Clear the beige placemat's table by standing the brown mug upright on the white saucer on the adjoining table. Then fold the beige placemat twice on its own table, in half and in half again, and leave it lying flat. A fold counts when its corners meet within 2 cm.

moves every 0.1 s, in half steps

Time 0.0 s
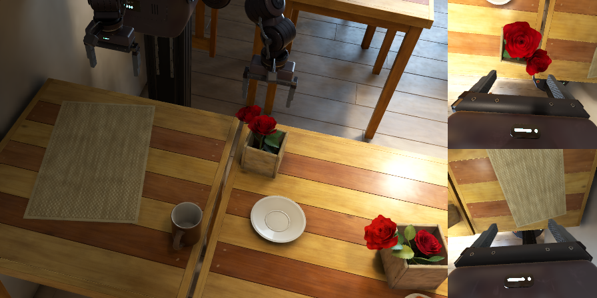C549 R442707497500600500403500523110e403621572 L544722490500600500403500523110e561637563

R498498502 L498498502
R498494502 L498492502
R498480504e502484496 L498478502e500482496
R498464504e502466496 L498462504e500464496
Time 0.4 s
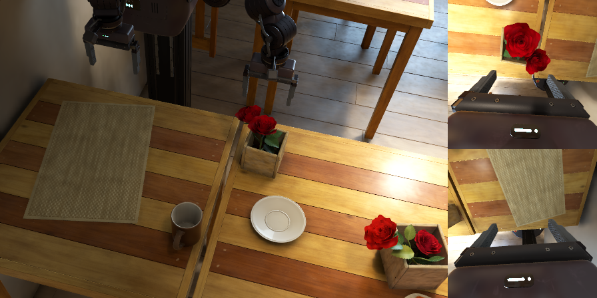C549 R442704497500600500403500523110e403619572 L544718489500600500403500523110e561635563

R498452504e504458498 L498452504e498456496
R498450504e504460500 L498450504e496456496
R498452502e504462498 L498452502e496458496
R498460502e504464496 L498458502e499460494
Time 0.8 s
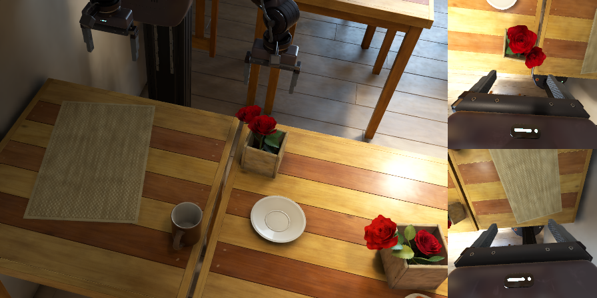C549 R442694498500600500403500523110e403610572 L544708490500600500403500523110e560626563

R498466502e503464494 L498464502e501462494
R498476502e501468490 L498476502e503468492
hold
hold
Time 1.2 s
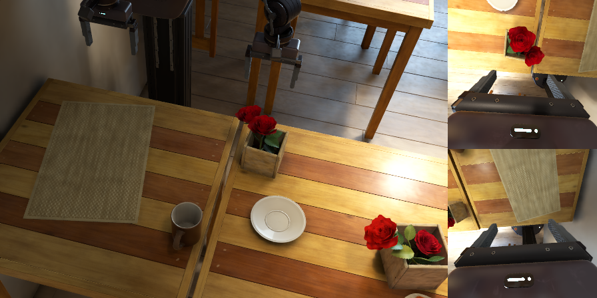C549 R442690497500600500403500523110e402603571 L544704490500600500403500523110e561619563

hold
hold
hold
hold
L502496502498500500500
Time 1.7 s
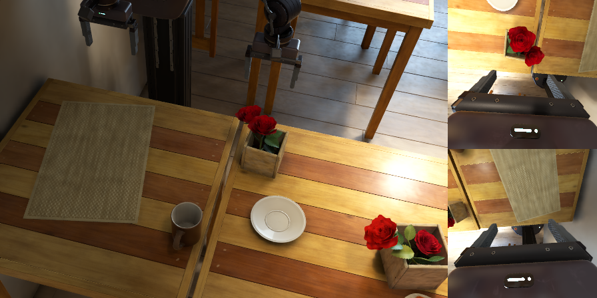C549 R442690497500600500403500523110e402603572 L544704490500600500403500523110e561619563

L506496499496498502500
L512494495494498505500
L517494492493498507500
L519494490489496511500e527526514
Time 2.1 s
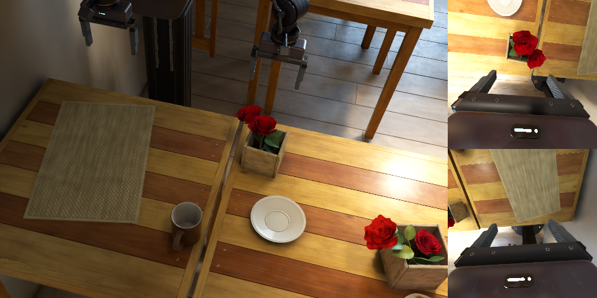C549 R442690497500600500403500523110e402603572 L548703488495600495402497521110e563621565

L523494488487496513500e534536517
L527496485485496513500e534540517
L528498481483496514500e534544517
L526500480483498516500e536550515
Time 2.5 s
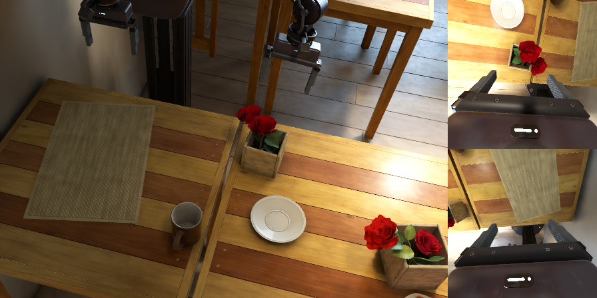C549 R442690497500600500403500523110e402603572 L554703483484597483403488519110e571630570

L524506478484500518500e535558511
L520512474484500518500e535566505
L513516469481500516500e532572499
L505518463481504516500e527572491
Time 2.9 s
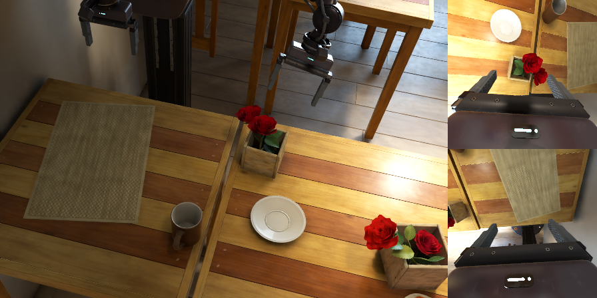C549 R442690497500600500403500523110e402603572 L558706476471591471405477522110e578644572

L494520458481508516500e522576482
L484522453483508516500e515572470
L471520448483510514500e508568461
L461516445483514512500e504568453
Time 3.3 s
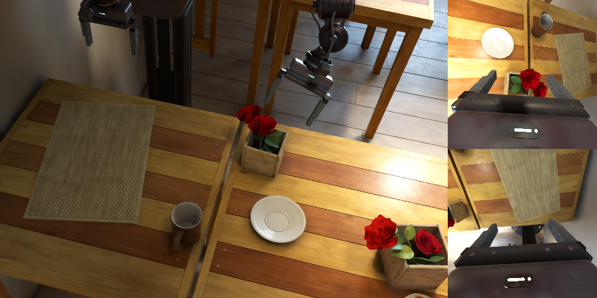C549 R442690497500600500403500523110e402603572 L554711465459583463410470533110e582660567

L450510442483516508500e497558446
L442502441482518504500e491548443
L438496441482518502500e484538439
L434488442484518499500e480532438
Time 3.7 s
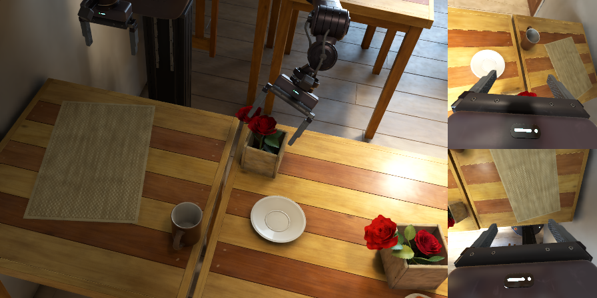C549 R442690497500600500403500523110e402603572 L541712451451577459417473549110e580670555

L433482444484520497500e476520436
L433474448484520496500e474506440
L437470454483518492500e475500442
L442464457483516492500e473494448
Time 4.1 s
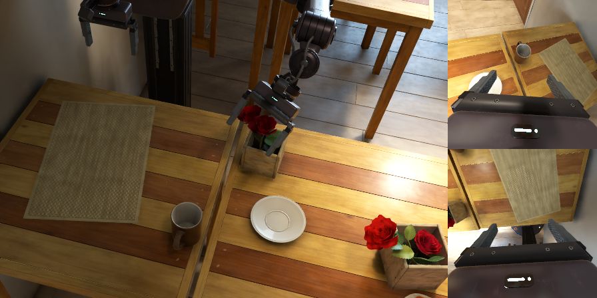C549 R442690497500600500403500523110e402603572 L527707439448574457424483563110e575673542

L447464465485514491500e474488454
L453464470487512491500e474486460
L459468474489512491500e474484462
L466470479489510491500
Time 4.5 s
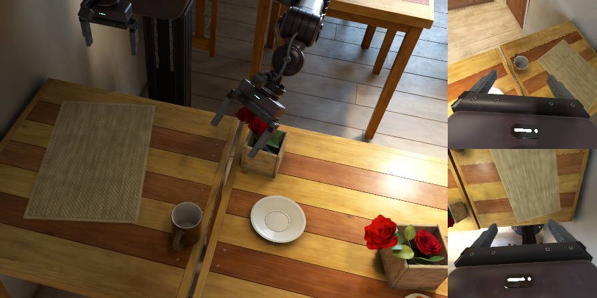C549 R442690497500600500403500523110e402603572 L518700432448573456430494572110e570669534

L473474486491506493500
L481482492493504495500
L490486497496504496500
L494494501
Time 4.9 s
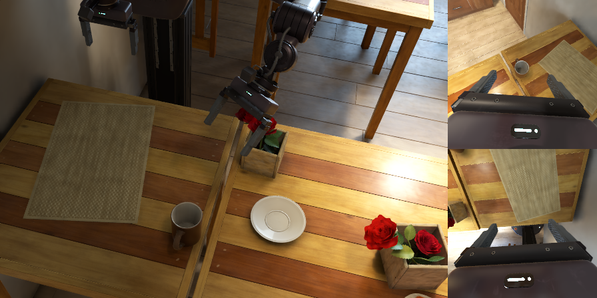C549 R442690497500600500403500523110e402603572 L514697430450573454433500574110e567668530

L498498502
hold
hold
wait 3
L497496506
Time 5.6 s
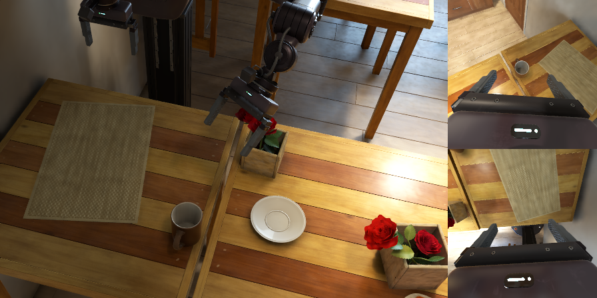C549 R442690497500600500403500523110e402603572 L514697430450573454433500574110e567668530

hold
hold
L498498504
hold
L496504502
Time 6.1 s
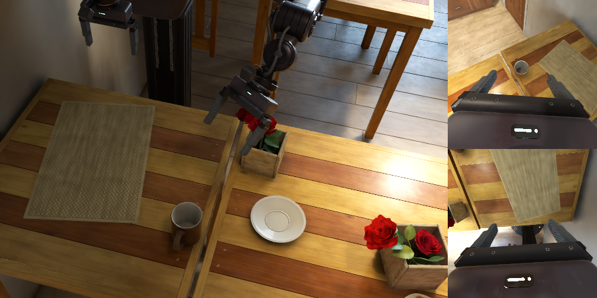C549 R442690497500600500403500523110e402603572 L514696430450573454433500574110e567668530

L487540493502500498500
L476578482505500493500
L470594477505500491500e477514472
L470594477505500493500
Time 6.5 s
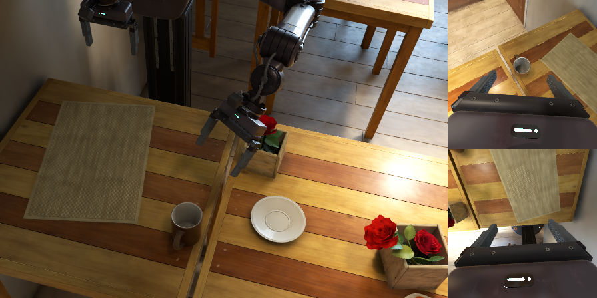C549 R442690497500600500403500523110e402603572 L509714426453577457433500574110e564670527

L472594478505500493500
L472594480505500491500
L474588482505498493500
L476578484505498493500
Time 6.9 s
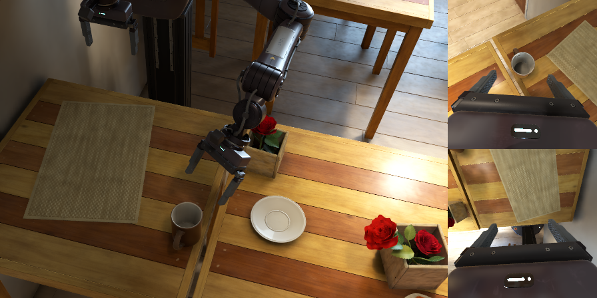C549 R442690497500600500403500523110e402603572 L504734421457582461432500574110e557676520

L483550490
L492522497
hold
L498498504500500500500
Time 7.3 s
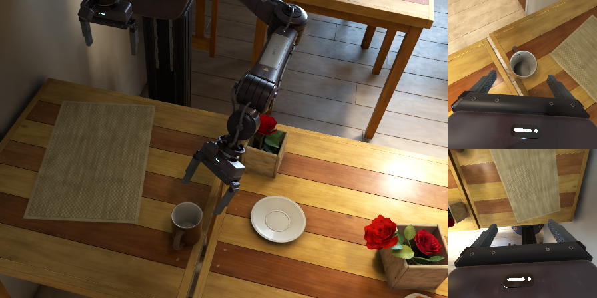C549 R442690497500600500403500523110e402603572 L502739420458582462432500574110e554678518

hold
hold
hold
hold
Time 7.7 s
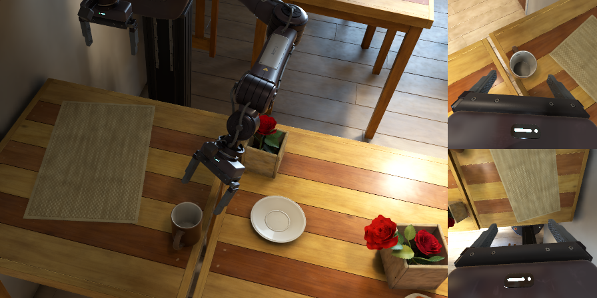C549 R442690497500600500403500523110e402603572 L502740419458582462432500574110e554678518

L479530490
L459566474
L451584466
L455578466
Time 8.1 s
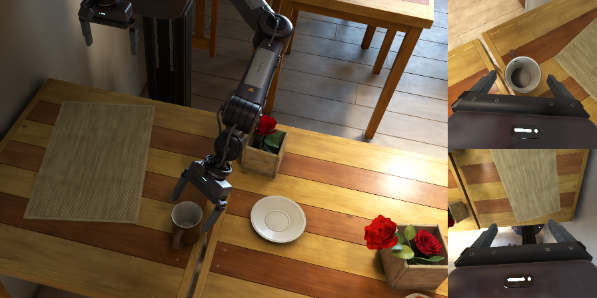C549 R442690497500600500403500523110e402603572 L494754413458582462433499574110e545683512

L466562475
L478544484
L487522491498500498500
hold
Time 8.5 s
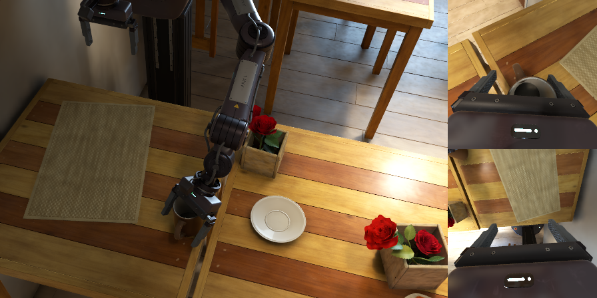C549 R442690498500600500403500523110e402603572 L489762410458583462433500574110e534687508

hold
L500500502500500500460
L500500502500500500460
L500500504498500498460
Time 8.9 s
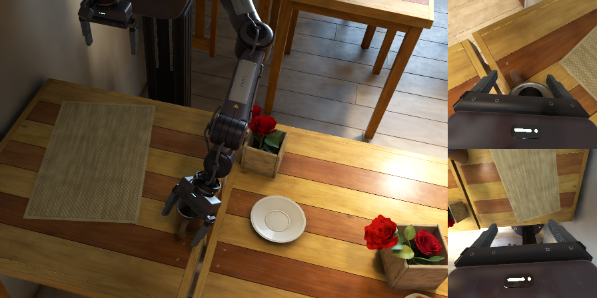C549 R442690498500600500403500523110e403603572 L489761410458583463433499574099e533687508

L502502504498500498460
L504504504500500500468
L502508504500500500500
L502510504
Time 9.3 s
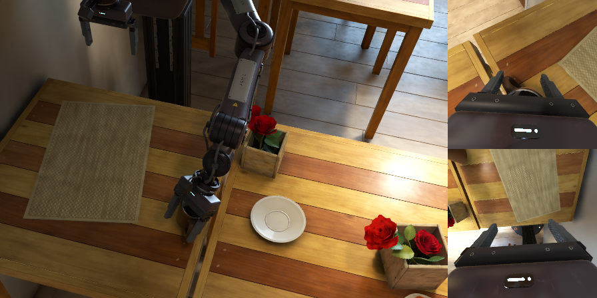C549 R442690498500600500403500523110e403603572 L489760409458583462433500574079e533686508

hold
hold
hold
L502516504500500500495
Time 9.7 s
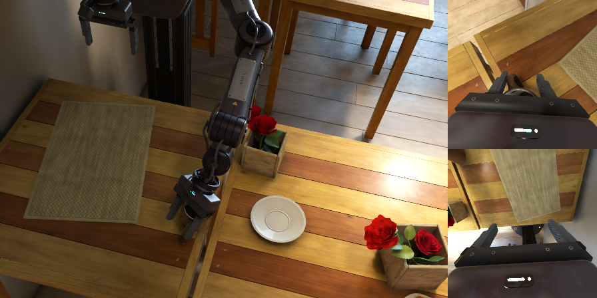C549 R442690498500600500403500523110e403603572 L489760409459583462433500574062e533686508

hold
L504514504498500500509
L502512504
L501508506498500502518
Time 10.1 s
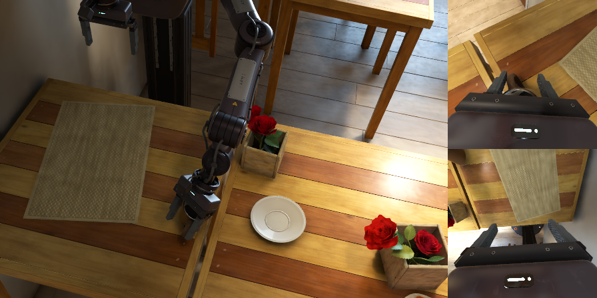C549 R442690498500600500403500523110e403603572 L489760410459583463432500574073e533686508

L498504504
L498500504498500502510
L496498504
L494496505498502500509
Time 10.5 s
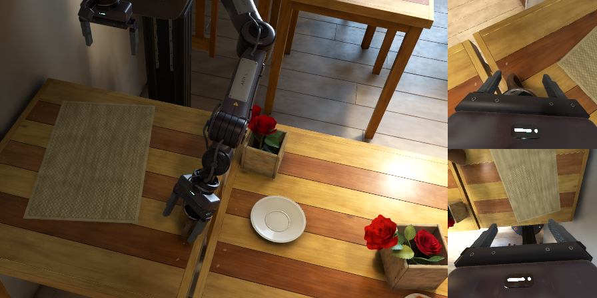C549 R442690497500600500403500523110e403603572 L489760410459583462432499573096e534686508

L495496507
L497496506498500500509
L497494506
L497492506498500500503
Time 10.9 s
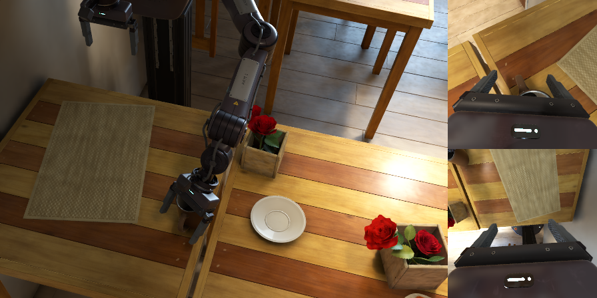C549 R442690497500600500403500523110e402603572 L488760410459583462432500574110e535686509

L497492506
L497490506
L497474506e500484496
L497458506
